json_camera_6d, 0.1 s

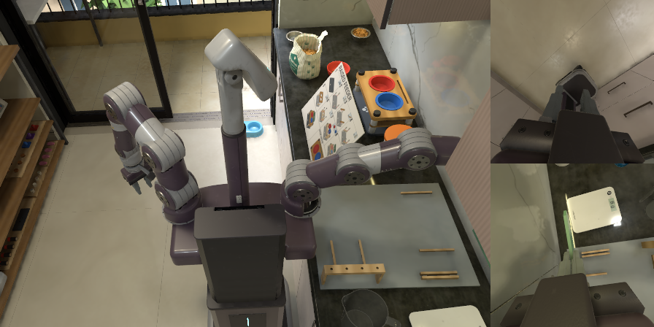R 715 231 1103, 6 93 37, -100 6 1, 5. L -380 87 1444, 4 64 77, 74 -53 40, 36. Base. Camera 1260, -4 -64 -77
{"right": {"position": [0.715, 0.231, 1.103], "rotation": [0.014, 0.372, -0.928, -0.998, 0.058, 0.008], "gripper": 0.005}, "left": {"position": [-0.380, 0.087, 1.444], "rotation": [-0.666, -0.559, 0.493, 0.745, -0.532, 0.403], "gripper": 0.036}, "base": [0.000, 0.000, 0.000]}

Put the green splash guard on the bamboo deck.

{"right": {"position": [0.715, 0.232, 1.102], "rotation": [0.014, 0.371, -0.929, -0.998, 0.058, 0.008], "gripper": 0.000}, "left": {"position": [-0.380, 0.087, 1.444], "rotation": [-0.667, -0.559, 0.494, 0.745, -0.532, 0.403], "gripper": 0.036}, "base": [0.034, 0.000, 0.000]}
